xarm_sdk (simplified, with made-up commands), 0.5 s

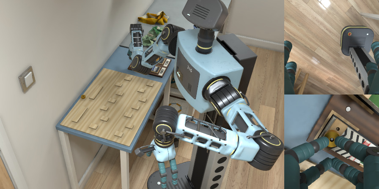R 112 -646 66, 0 0 -100, -99 12 0, 7, tips 18 -11 128, 19 12 129, -19 5 126, -19 -5 126. L 384 370 396, 0 0 -100, 0 -100 0, 112, tips 19 66 131, 19 -66 131, -19 -66 131, -19 66 131. Base. Camera 676 936 1288, -27 -69 -67, -94 35 2
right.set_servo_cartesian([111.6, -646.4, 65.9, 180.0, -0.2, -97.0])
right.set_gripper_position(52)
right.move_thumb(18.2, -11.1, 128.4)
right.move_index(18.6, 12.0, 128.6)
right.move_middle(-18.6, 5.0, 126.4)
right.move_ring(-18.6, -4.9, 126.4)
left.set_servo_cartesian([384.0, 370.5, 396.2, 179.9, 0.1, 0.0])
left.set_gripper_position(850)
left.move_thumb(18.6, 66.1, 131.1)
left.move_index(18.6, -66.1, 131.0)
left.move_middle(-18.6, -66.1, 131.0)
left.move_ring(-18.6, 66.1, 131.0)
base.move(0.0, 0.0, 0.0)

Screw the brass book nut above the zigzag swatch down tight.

right.set_servo_cartesian([117.9, -648.4, 64.9, 180.1, -0.1, -119.2])
right.set_gripper_position(0)
right.move_thumb(18.7, 9.7, 117.6)
right.move_index(18.6, -18.5, 109.0)
right.move_middle(-18.6, -18.8, 110.0)
right.move_ring(-18.6, 19.0, 110.0)
left.set_servo_cartesian([384.2, 369.9, 396.5, 179.9, 0.1, 0.0])
base.move(-0.1, 0.0, 0.0)
